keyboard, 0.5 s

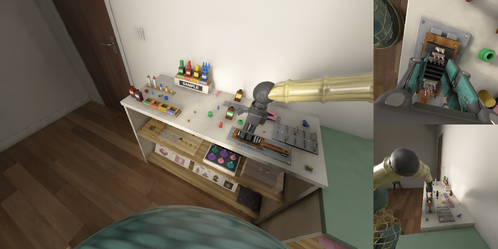R 306 538 478, 0 100 1, 49 -1 87, 38. Base. Head 10 45. Camera 592, 0 71 70, 100 0 0

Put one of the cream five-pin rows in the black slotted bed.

> d74 r24 w12 z10
